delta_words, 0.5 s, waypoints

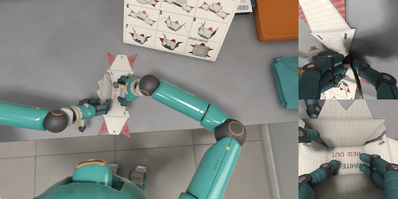R -121 931 234, -52 84 12, 8 -9 99, 40, tips 0 -28 145, 12 30 146, -12 29 145. L -187 903 181, 46 79 42, -87 31 38, 14, tips 0 16 145, 12 -16 147, -12 -15 146. Base. Camera 1772, 0 98 21, 100 0 0

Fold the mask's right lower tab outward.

R right 1 down 11 near 2 tipnear 1 open 3t500497501i500500500m500500501 L left 1 up 5 away 13 tipnear 2 ccw 3 tipright 2 close 1t500500500i500502499m500501500 B500500500
